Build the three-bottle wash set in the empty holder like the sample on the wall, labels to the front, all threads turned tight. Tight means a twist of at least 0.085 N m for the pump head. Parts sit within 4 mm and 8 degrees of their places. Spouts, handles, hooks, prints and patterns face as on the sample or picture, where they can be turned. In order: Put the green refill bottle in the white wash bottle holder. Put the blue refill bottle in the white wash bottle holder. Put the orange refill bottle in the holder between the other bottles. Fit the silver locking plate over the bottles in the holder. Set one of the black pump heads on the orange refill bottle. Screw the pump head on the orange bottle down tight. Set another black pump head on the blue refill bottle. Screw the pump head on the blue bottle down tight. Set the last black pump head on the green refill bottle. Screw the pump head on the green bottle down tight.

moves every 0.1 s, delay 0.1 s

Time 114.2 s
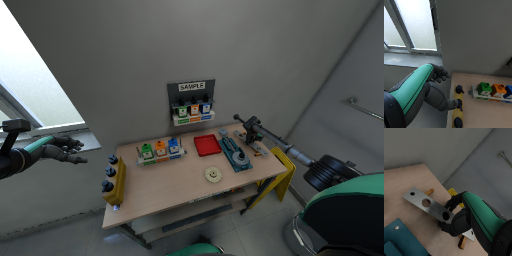C541 R591645387499600500582501557035t515522624i523572625m506572625r490540559l479540554e592578291 L408588316542582538567500425064t515493624i521414625m504414626r488413621l472411609e375539200

R500483500
R500476500r499501499l500501499
R500467500
R496460498500499500500
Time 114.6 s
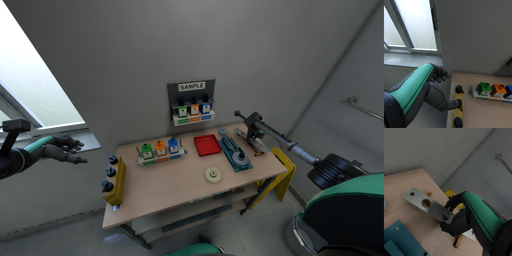C541 R591638387499600500582501557035t515522624i523572625m506572625r490541557l478541552e594576291 L408588316542582538567500425064t515493624i521414625m504414626r488413621l472411609e375539200

R488455495500497500500r500502499l500501499
R476460490500493500500
R463473484499489500500
R453486480499486500500e506498495
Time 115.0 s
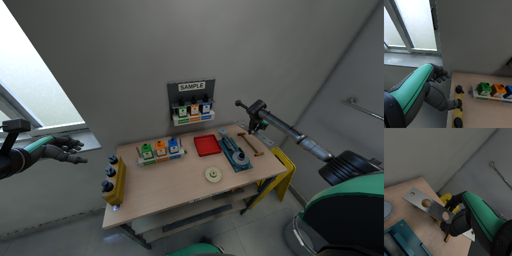C541 R586620386500600501580500561035t515522624i523572625m506572625r490543556l478542551e599572290 L408588316542582538567500425064t515493624i521414625m504414626r488413621l472411609e375539200

R450492479499485500500e503500497
R449495479500485500500e500503498
R449497479500485501500
R449496479499485501500
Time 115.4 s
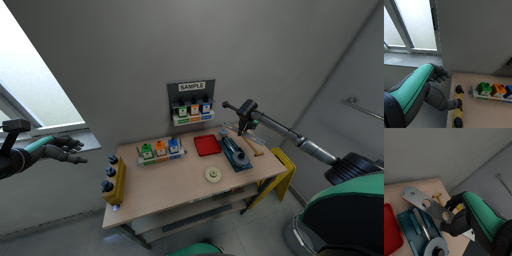C541 R566616377500600500565500576035t515522624i523572625m506572625r490543556l478542551e600572288 L408588316542582538567500425064t515493624i521414625m504414626r488413621l472411609e375539200

R449495481499485500500
R448495482500485500500
R447496483500486501500
R447496486500486501500e481508510
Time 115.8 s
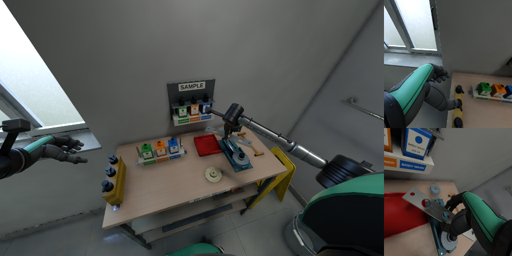C541 R545614369500600500547500588035t515522624i523572625m506572625r490543556l478542551e596576290 L408588316542582538567500425064t515493624i521414625m504414626r488413621l472411609e375539200

R447495488500485500500e479507512
R447495490500485500500e475507513
R446495491499485500500e472507513
R446495493499485501500e470506513
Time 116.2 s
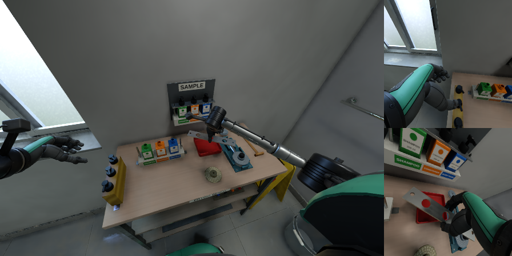C541 R522613363500600500528500596035t515522624i523572625m506572625r490543556l478542551e587579294 L408588316542582538567500426064t515493624i521414625m504414626r488413621l472411609e375539200

R446495495500486501500e468505513
R446495497500486501500e467503513
R446495498500486500500e465500513
R446496498500486500500e464498512
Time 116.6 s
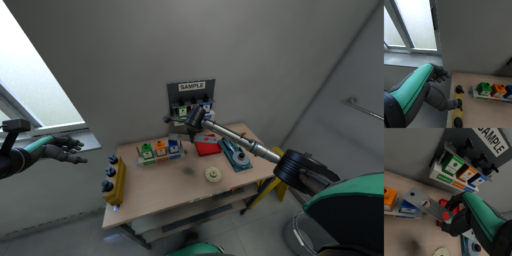C541 R499611361500600499507501600035t515522624i523572625m506572625r490543556l478542551e573581300 L408588316542582538567500426064t515493624i521414625m504414626r488413621l472411609e375539200

R446495498501485501500
R447495498501486501500
R450495499500487501500
R457498499500489500500
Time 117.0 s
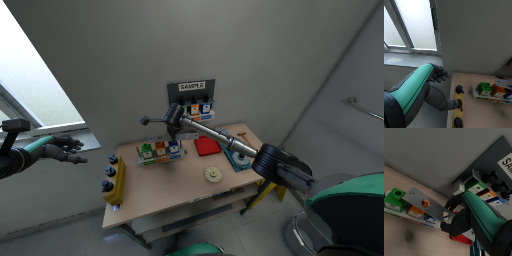C541 R476609360500600499486501599035t515522624i523572625m506572625r490543556l478542551e558580304 L408588316542582538567500426064t515493624i521414625m504414626r488413621l472411609e375539199

R467503499500491500500
R478509499500494501500
R489514500500497501500
R496513500t500520495m500491498
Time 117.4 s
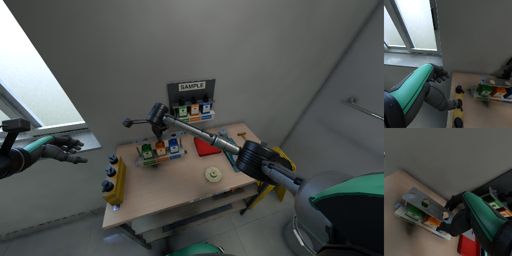C541 R462611360501600499472502596035t515522624i523572625m506572625r490543556l478542551e547578305 L408588316542582538567500426064t515493624i521414625m504414626r488413621l472411609e375539199

hold
hold
hold
hold
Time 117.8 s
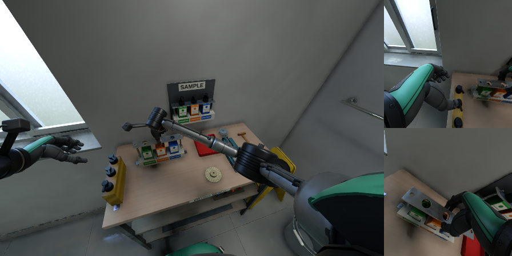C541 R460614360500600499472501596035t513523624i523572625m506573625r490543556l478542551e546579304 L408588316542582538567500425064t515493624i521414625m504414626r488413621l472411609e375539199

hold
hold
hold
R500501500501500500500
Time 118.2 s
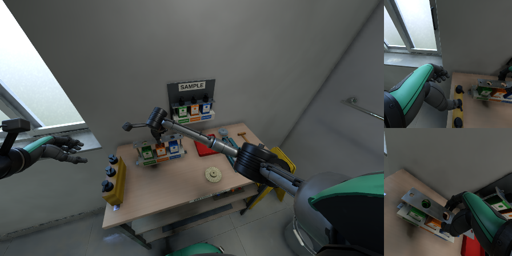C541 R460614360500600499472501596035t513523624i523572625m506573625r490543556l478542551e546579304 L408588316542582538567500425064t515493624i521414625m504414626r488413621l472411609e375539199

R500503500502501500500t503520495m500490497
R500504499503502500500
R500504499
R500504499
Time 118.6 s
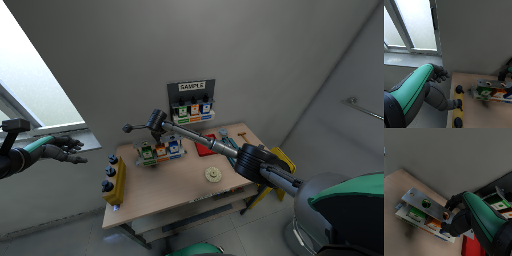C541 R460616360500600501473499596035t514523624i523572625m506573625r490543556l478542551e546580304 L408588316542582538567500425064t515493624i521414625m504414626r488413621l472411609e375539199

R501504500
R501504500
R500505500
R500505499
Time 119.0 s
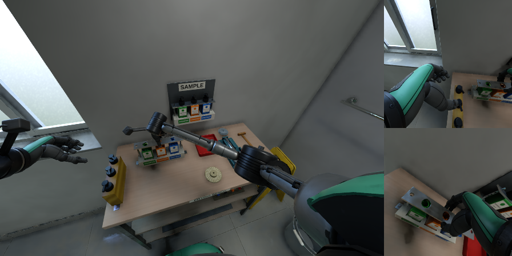C541 R460618360500600502474498596035t514523624i523572625m507573625r490543556l478542551e546581303 L408588316542582538567500425064t515493624i521414625m504414626r488413621l472411609e375539199

R500505499
R500505500
R500506500
hold
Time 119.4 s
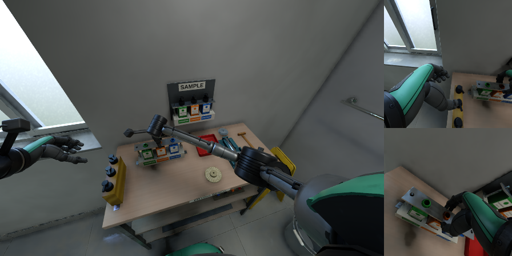C541 R460620360500600502474498596035t514523624i523572625m507573625r490543556l478542551e546582303 L408588316542582538567500425064t515493624i521414625m504414626r488413621l472411609e375539200

hold
R500499500t504520495
hold
Rt502515497i500493499m499492498
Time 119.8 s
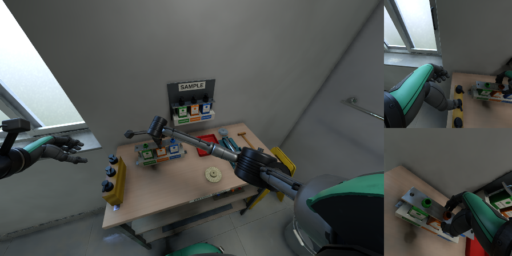C541 R460621360500600502474498596035t514523624i523572625m507573625r490543556l478542551e546582302 L408588316542582538567500425064t515493624i521414625m504414626r488413621l472411609e375539199

Rt500505499i500498499m500497499
Rt499500500i500501500m500501500
Rt499499500
Rt500498500i500502500m500502500
Rt500498500i500502500m500502500
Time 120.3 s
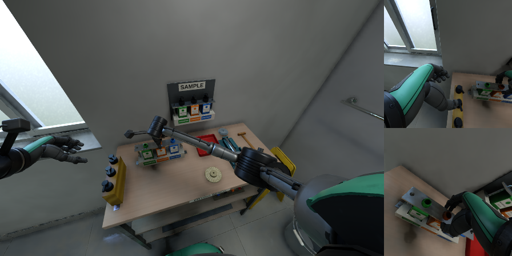C541 R460621360500600502473498596038t514521624i524574625m506574625r490543556l478542551e546582302 L408588316542582538567500425064t515493624i521414625m504414626r488413621l472411609e375539199

Rt500494500i500506500m500505500r500499501l500499501
Rt500492500i500507500m500507500r500499502l501498504
Rt501493500r500498506l500499503
Rr500499504l501498505
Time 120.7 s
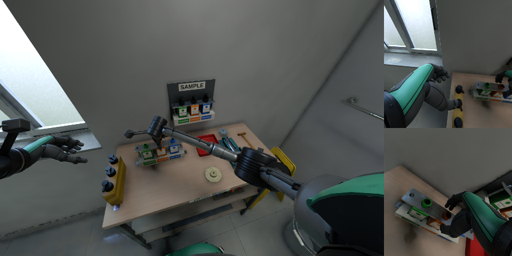C541 R460621360500600502474498596049t514515624i524579625m507579625r490542557l478541552e546582303 L408588316542582538567500425064t515493624i521414625m504414626r488413621l472411609e375539200

Rr500499507l500500503
Rl500500503
Rr500499503l500500502
Rr500500502
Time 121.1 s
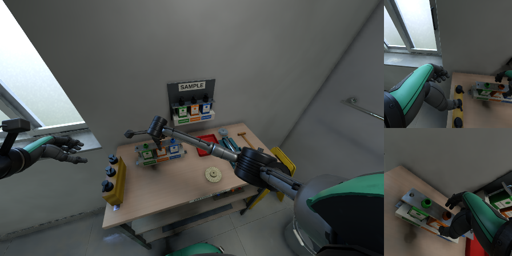C541 R460621360500600502474498596055t515512624i524582625m507582625r490541564l478540557e546582303 L408588316542582538567500425064t515493624i521414625m504414626r488413621l472411609e375539200

Rr500500501
Rl501500501
hold
R500499500
R500493500l500499501e502496503
R500486500e502493505
R501477500
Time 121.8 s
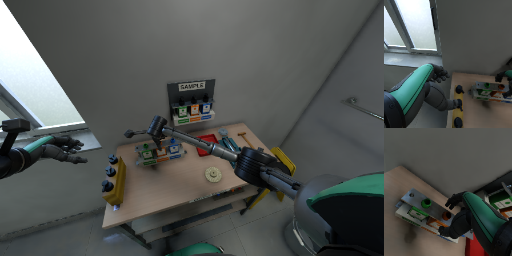C541 R460620360500600502474498596056t515511624i524582625m507582625r490540566l479540559e546581303 L408588316542582538567500425064t515493624i521414625m504414626r488413621l472411609e375539200

R501472499
R500469500
R500470500
R500475500
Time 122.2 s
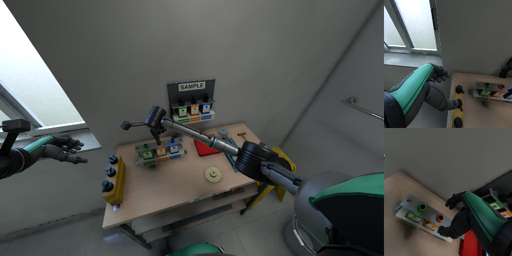C541 R460609360500600502474498596056t515511624i524582625m507582625r490540566l478539560e546578305 L408588316542582538567500425064t515493624i521414625m504414626r488413621l472411609e375539200

R500481500
R500490500
hold
R500499500
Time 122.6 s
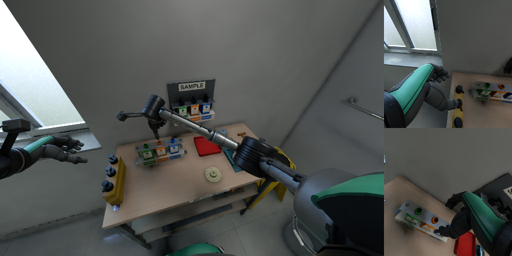C541 R460601360500600502473498596056t515511624i524582625m507582625r490540566l478539560e545576307 L408588316542582538567500425064t515493624i521414625m504414626r488413621l472411609e375539200

hold
hold
B501505503
B502513507
B503524513
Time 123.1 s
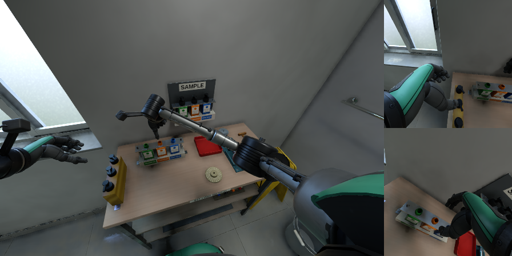C541 R460601360500600502473498596056t515511624i524582625m507582625r490540566l478539560e545575307 L407588316542583538567500425064t515493624i521414625m504414626r488413621l472411609e374539200

L495501499 B504533518
B506542523
B506549526
B507554529
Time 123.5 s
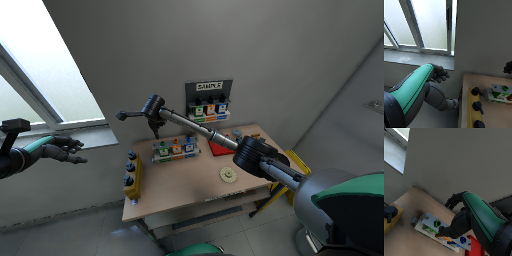C541 R460601360500600502473498596056t515511624i524582625m507582625r490540566l478539560e548576307 L408588316542582538567500426064t515493624i521414625m504414626r488413621l472411609e377539201

B507557532
B507559533
B507560533
B507559532
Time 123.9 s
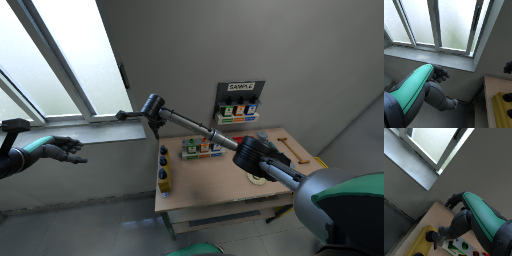C541 R460601360500600502473498596056t515511624i524582625m507582625r490540566l478539560e549575307 L408588316542582538567500425064t515493624i521414625m504414626r488413621l472411609e378539201

B507557531
B506552529
B506545525
B505537521
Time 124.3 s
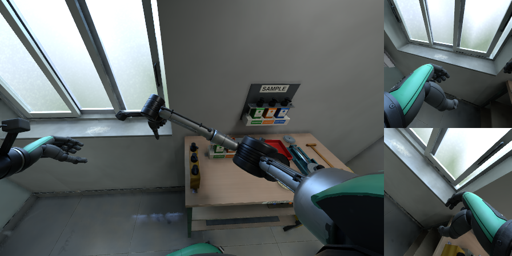C541 R461601360501600502473498596056t515511624i524582625m507582625r490540566l478539560e549575307 L408588316542582538567500425064t515493624i521414625m504414626r488413621l472411609e378539201

B504529516
B502520511
B501510505
hold
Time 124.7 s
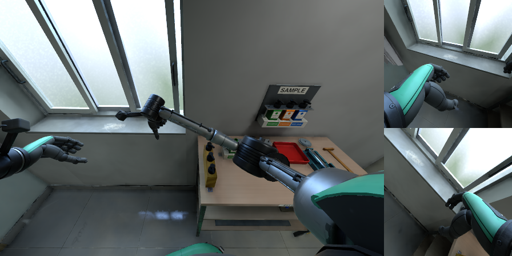C541 R461601360501600502473498596056t515511624i524582625m507582625r490540566l478539560e547575307 L408588316542582538567500425064t515493624i521414625m504414626r488413621l472411609e376539200

hold
hold
hold
R498500499
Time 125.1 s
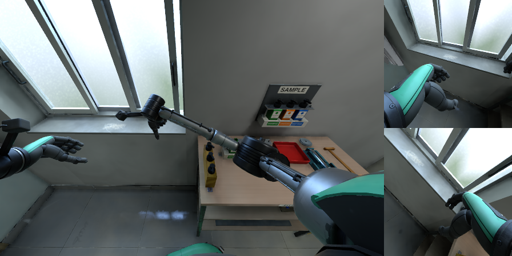C541 R460601360500600502473498596056t515511624i524582625m507582625r490540566l478539560e544575307 L408588316542582538567500425064t515493624i521414625m504414626r488413621l472411609e374539199

hold
hold
hold
R508500500500503500500t500501500i500499500m500499500
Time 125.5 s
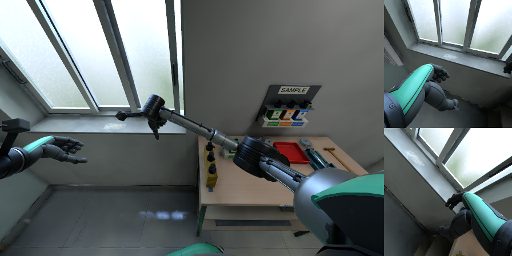C541 R460601360500600502473498596056t515511624i524582625m507582625r490540566l478539560e545576307 L408588316542582538567500425064t515493624i521414625m504414626r488413621l472411609e375539200

R515501499500506500500t500505500i500495500m500495500
R523501499500509500500
R529501498500512500500t500501500i500499500m500499500
R536502498499515500500t500506500i500497500m500497499r500500499l501500499
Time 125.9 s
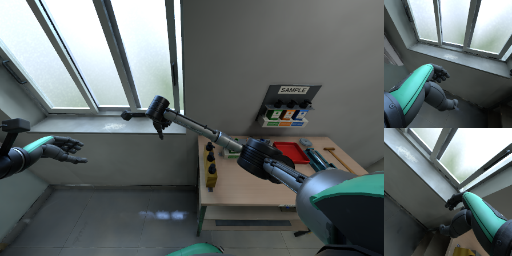C541 R468602360500600502483498599047t515515624i524578625m507578625r490540566l478539560e549577306 L408588316542582538567500425064t515493624i521414625m504414626r488413621l472411609e375539200

R541503498499517500500t500501500i500498500m500498500r500499500l501500500
R543502499499518500500t500505499i500497500m500496499r500500499
R543502498499518500500t500499500i500500501m500500501r500500501e525504495
R544502498499518500500m500501500
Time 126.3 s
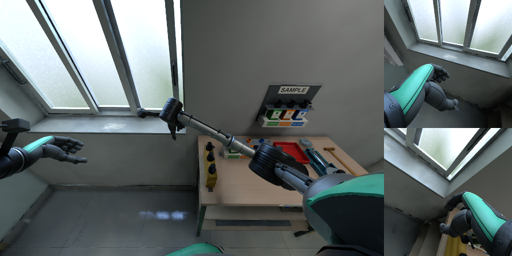C541 R484603359500600501508499600041t515519624i524576625m506575625r490540566l479539559e558580304 L408588316542582538567500425064t515493624i521414625m504414626r488413621l472411609e375539199

R544503498499518499500i500501500
R544503498499518499500
R543502498500518500500
R543502498500517500500
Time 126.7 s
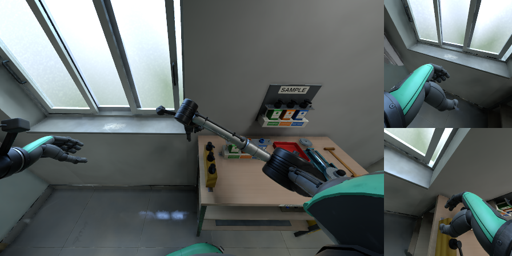C541 R503604358500600500533500594044t515517624i524576625m507577625r490540567l479539560e568582301 L408588316542582538567500425064t515493624i521414625m504414626r488413621l472411609e375539199

R542503498499517500500r500500499
R538507498499516500500e520500491
R531511498499513500500
R519515499500508499500
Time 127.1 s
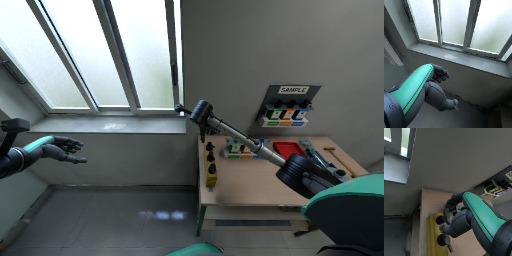C541 R520606357499600500555500584045t515517624i524577625m507577625r490540566l479539560e577583297 L408588316542582538567500425064t515493624i521414625m504414626r488413621l472411609e375539199

R508516500
R502511500
hold
hold
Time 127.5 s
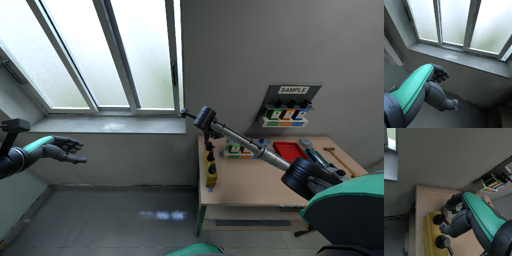C541 R523611357500600500559500581045t515517624i524577625m507577625r490540566l479539560e580584294 L408588316542582538567500425064t515493624i521414625m504414626r488413621l472411609e375539199

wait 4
R499500500
hold
hold
hold
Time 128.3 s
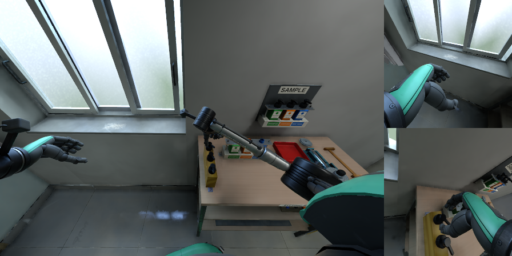C541 R523611357500600500559500581045t515517624i524577625m507577625r490540566l479539560e580584294 L408588316542582538567500425064t515493624i521414625m504414626r488413621l472411609e375539200

R500506499
R500513498
R500518498
R500519499
R500518500
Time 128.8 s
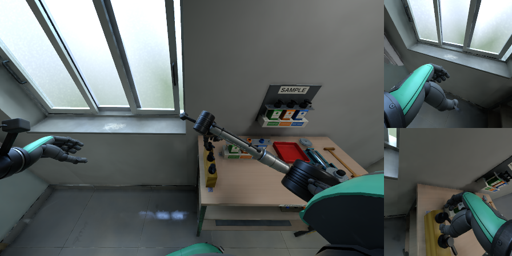C541 R523616356500600500559500581045t515517624i524577625m507577625r490540566l479539560e580585293 L408588316542582538567500425064t515493624i521414625m504414626r488413621l472411609e375539200

R500516500
R500509500
R500503500
hold
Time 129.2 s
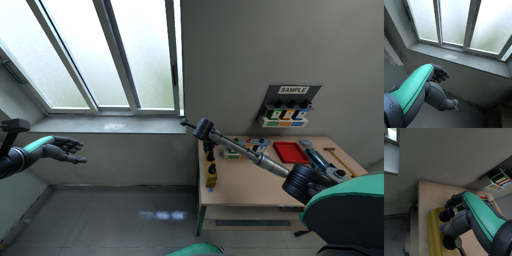C541 R523622356500600500559500581045t515517624i524577625m507577625r490540566l479539560e580587291 L408588316542582538567500425064t515493624i521414625m504414626r488413621l472411609e375539199

hold
Rt500503500i500497500m500498500
Rt500508500i500492500m500492500
Rt500512500i500488500m500488500
Rt500505499i500498499m500498499
